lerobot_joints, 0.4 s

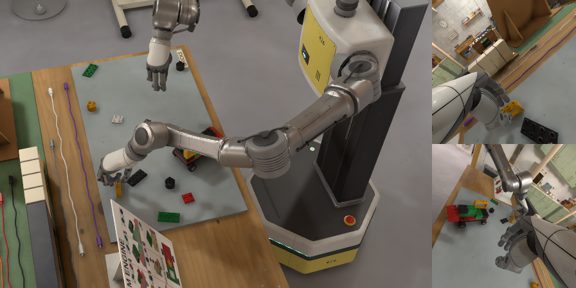R joints 73 60 -63 121 80 -57 18, 605 -93 162, 0 0 -100, 50 87 0, 22, tips 15 31 135, 26 69 136, 7 69 135, -11 44 71. L joints 81 47 -90 83 58 -47 63, 814 172 56, 0 0 -100, -99 13 0, 22, tips 15 -31 134, 25 -70 135, 7 -70 135, -11 -43 71. Torso joints 599. Base. Camera 900 1288 1518, -22 -61 -76, -96 29 4
{"right_j1.pos": 73.1, "right_j2.pos": 60.5, "right_j3.pos": -63.5, "right_j4.pos": 120.5, "right_j5.pos": 80.4, "right_j6.pos": -56.6, "right_j7.pos": 17.8, "right_grip.pos": 21, "right_thumb_x.pos": 15.4, "right_thumb_y.pos": 31.4, "right_thumb_z.pos": 134.6, "right_index_x.pos": 25.8, "right_index_y.pos": 69.2, "right_index_z.pos": 136.0, "right_middle_x.pos": 6.6, "right_middle_y.pos": 69.1, "right_middle_z.pos": 135.5, "right_ring_x.pos": -10.7, "right_ring_y.pos": 43.7, "right_ring_z.pos": 70.9, "left_j1.pos": 80.7, "left_j2.pos": 46.6, "left_j3.pos": -90.5, "left_j4.pos": 83.1, "left_j5.pos": 58.0, "left_j6.pos": -47.3, "left_j7.pos": 63.0, "left_grip.pos": 21, "left_thumb_x.pos": 15.4, "left_thumb_y.pos": -31.4, "left_thumb_z.pos": 133.8, "left_index_x.pos": 25.5, "left_index_y.pos": -69.6, "left_index_z.pos": 135.3, "left_middle_x.pos": 6.5, "left_middle_y.pos": -69.5, "left_middle_z.pos": 135.0, "left_ring_x.pos": -10.9, "left_ring_y.pos": -43.0, "left_ring_z.pos": 71.3, "t1.pos": 598.8, "forward.pos": 0.0, "left.pos": 0.0, "turn_left.pos": 0.0}

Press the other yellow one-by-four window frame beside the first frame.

{"right_j1.pos": 73.1, "right_j2.pos": 60.5, "right_j3.pos": -63.5, "right_j4.pos": 120.5, "right_j5.pos": 80.4, "right_j6.pos": -56.6, "right_j7.pos": 17.8, "right_grip.pos": 21, "right_thumb_x.pos": 15.2, "right_thumb_y.pos": 31.6, "right_thumb_z.pos": 134.6, "right_index_x.pos": 25.8, "right_index_y.pos": 69.1, "right_index_z.pos": 136.1, "right_middle_x.pos": 6.5, "right_middle_y.pos": 69.0, "right_middle_z.pos": 135.4, "right_ring_x.pos": -10.7, "right_ring_y.pos": 43.7, "right_ring_z.pos": 71.0, "left_j1.pos": 80.4, "left_j2.pos": 46.5, "left_j3.pos": -90.5, "left_j4.pos": 82.9, "left_j5.pos": 57.8, "left_j6.pos": -47.2, "left_j7.pos": 63.1, "left_grip.pos": 11, "left_thumb_x.pos": 15.6, "left_thumb_y.pos": -35.6, "left_thumb_z.pos": 133.8, "left_index_x.pos": 25.5, "left_index_y.pos": -61.6, "left_index_z.pos": 135.4, "left_middle_x.pos": 6.5, "left_middle_y.pos": -62.9, "left_middle_z.pos": 135.0, "left_ring_x.pos": -10.9, "left_ring_y.pos": -43.0, "left_ring_z.pos": 71.8, "t1.pos": 599.0, "forward.pos": -0.1, "left.pos": 0.0, "turn_left.pos": 0.0}
